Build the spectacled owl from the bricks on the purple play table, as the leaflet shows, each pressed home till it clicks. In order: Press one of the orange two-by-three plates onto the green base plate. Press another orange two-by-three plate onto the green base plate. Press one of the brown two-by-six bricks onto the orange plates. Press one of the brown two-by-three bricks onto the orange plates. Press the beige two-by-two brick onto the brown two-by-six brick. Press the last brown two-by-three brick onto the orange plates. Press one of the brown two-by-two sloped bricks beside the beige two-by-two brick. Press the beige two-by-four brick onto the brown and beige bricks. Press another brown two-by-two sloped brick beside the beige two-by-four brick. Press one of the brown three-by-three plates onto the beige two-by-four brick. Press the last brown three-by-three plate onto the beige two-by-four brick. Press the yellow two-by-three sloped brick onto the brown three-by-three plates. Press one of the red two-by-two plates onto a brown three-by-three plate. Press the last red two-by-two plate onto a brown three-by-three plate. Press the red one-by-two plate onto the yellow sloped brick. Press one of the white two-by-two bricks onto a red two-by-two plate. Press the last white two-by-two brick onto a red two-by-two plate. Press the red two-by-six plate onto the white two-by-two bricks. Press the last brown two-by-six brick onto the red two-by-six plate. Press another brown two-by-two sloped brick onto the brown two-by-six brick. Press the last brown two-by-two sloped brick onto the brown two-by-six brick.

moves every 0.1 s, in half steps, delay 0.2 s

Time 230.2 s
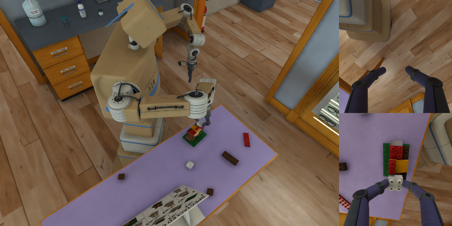C553 R549755422500600500429500570024t500479645i500520646e527661380 L539763522500600500502500600043t500531646i500471647e525670568

R494504494
R495506496
R496506498
R497506499
R499506498
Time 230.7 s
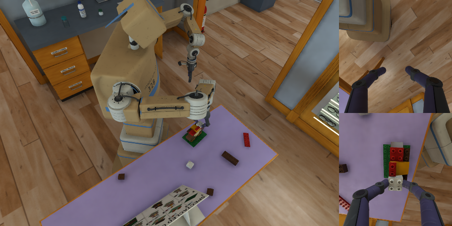C553 R549757421500600500429501571024t500479645i500520646e527662379 L539763522500600500502500600043t500531646i500471647e525670568

R499508498
R499512498
R499514498
R497510499
R497510499
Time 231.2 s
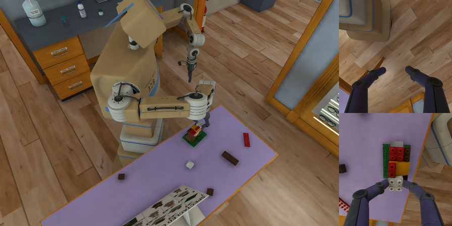C553 R549759421500600499429501571024t500479645i500520646e527663379 L539762522500600500502500600043t500531646i500471647e525670568

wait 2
R496506498t500515494i500477491
R496500498t500500501i500499500
R499498498t500498500i500502500
R499498498t500496500i500504500
Rt500493500i500507500
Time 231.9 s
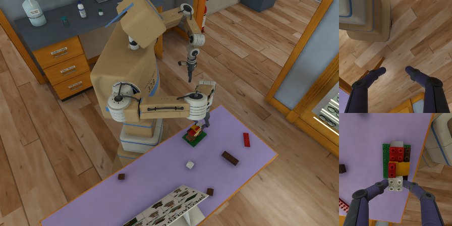C553 R549758421500600500429501571027t500478645i500521646e527663379 L539763522500600500502500600043t500531646i500471647e525670568

R496496498t500492500i500508500
R496494498t500495501i500506501
R496488498i500503500
R495472492
R489460479500498500500
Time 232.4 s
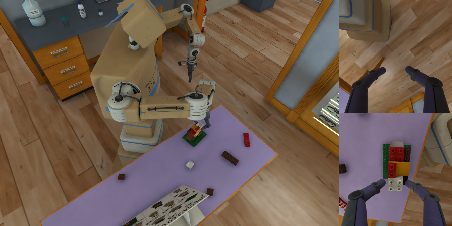C553 R549758421500600499429501571044t500469646i500530646e527663379 L539762522500600500502500600043t500531646i500471647e525670568

R476468451501496502500
R466486420501492502500
R461508394500490500500e484496401
R460528381500490500500e477504394
R462540377501490502500
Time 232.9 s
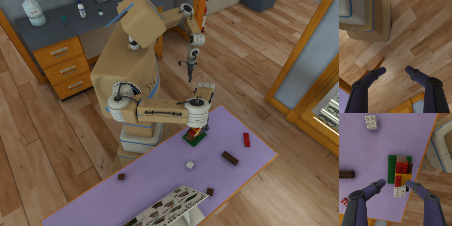C553 R544753409501600500426500568044t500469646i500530646e526658368 L539762522500600499502501600043t500531646i500471647e525670568

R466546375499490503500
R469548380498490501500
R471548388500492500500
R476544411500494500500
R484536441499496498500
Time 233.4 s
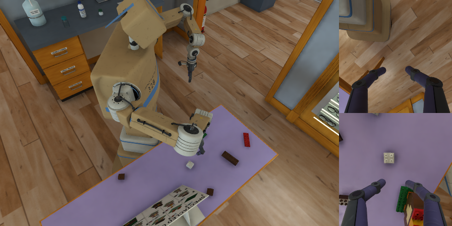C553 R536764378500600500421500561044t500469646i500530646e517662341 L539762522500600500502500600043t500531646i500471647e525670568

R492524472
R496510490
R499502498500500500500
hold
hold
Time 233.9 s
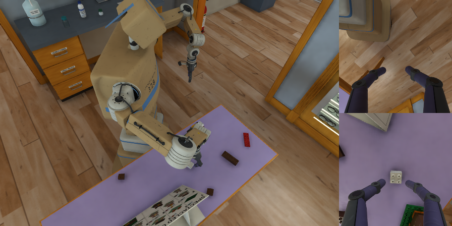C553 R534771367500600500419500559044t500469646i500530646e511667332 L539762522500600500502500600043t500531646i500471647e525670568

hold
hold
R498498501
hold
R498498501
R498496501
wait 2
R497502499
R497510499e504504507
R497526499
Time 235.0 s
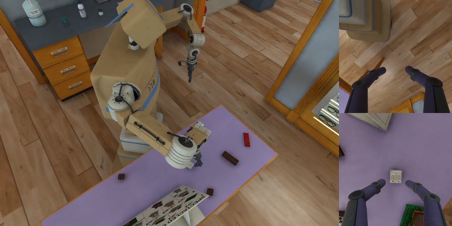C553 R534771368500600500419500559044t500469646i500530646e511667332 L539762522500600500502500600043t500531646i500471647e525670568

R497538499t500504500i500496501
R497534499t500508498i500490498
R497516499t500505500i500496500
R497504499t500505500i500495500
Rt500503501i500497501
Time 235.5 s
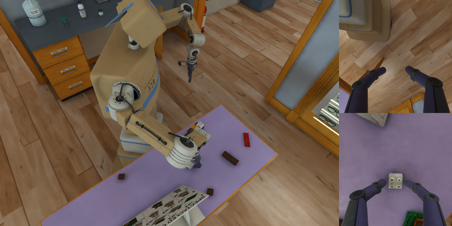C553 R534778368500600500419500559038t500473646i500527646e512671334 L539763522500600500502500600043t500531646i500471647e525670568

Rt500504500
Rt500501500i500499500
Rt500512496i500483494
Rt500523490i500467484
Rt500530485i500458476
hold
Ri500458477
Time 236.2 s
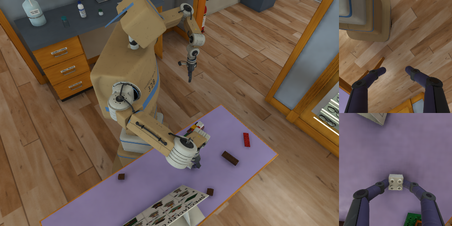C553 R533779368500600500419500559025t500479645i500521646e512672334 L539762522500600500502500600043t500531646i500471647e525670568

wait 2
R498494501
R498488501
R499470503
R499452510
R501438535500504500500
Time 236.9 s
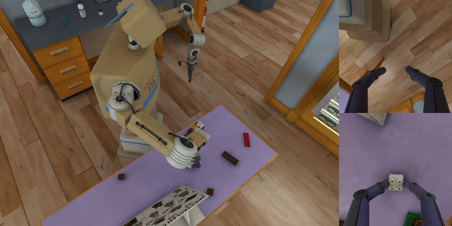C553 R533778368500600500419500559025t500480645i500521646e512671333 L539762522500600500502500600043t500531646i500471647e525670568

R504434566500508500500
R507436590498510501500
R509440603498510501500
R507442612501510502500
R507446612501512502500
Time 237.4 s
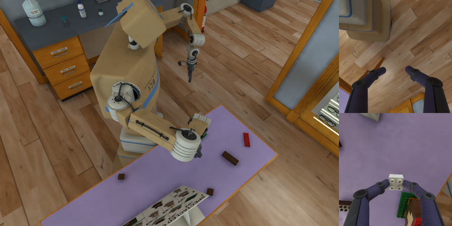C553 R535764380501600500422501563025t500480645i500521646e516664339 L539762522500600500502500600043t500531646i500471647e525670568

R506458598500510500500
R505472582500508500500
R503496553
R501516523502504499500
R499518506502502499500
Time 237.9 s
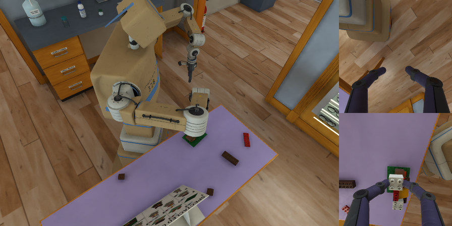C553 R537752406500600499428501569025t500480645i500521646e525659360 L539763523500600500502500600043t500531646i500471647e525670568

R497510499
hold
hold
hold
hold
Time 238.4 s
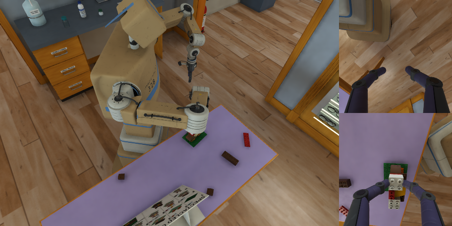C553 R537755409500600500429500570025t500480645i500521646e525662363 L539762522500600500502500600043t500531646i500471647e525670568

hold
hold
R498498497
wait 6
R500500500
R504500502
R502502503
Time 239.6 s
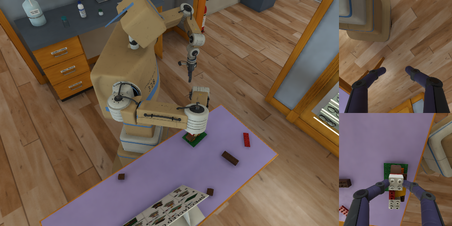C553 R537755409500600500429500570025t500480645i500521646e525662363 L539762522500600500502500600043t500531646i500471647e525670568

R501504502
R498506501
R497506499
R497506499
R498506497
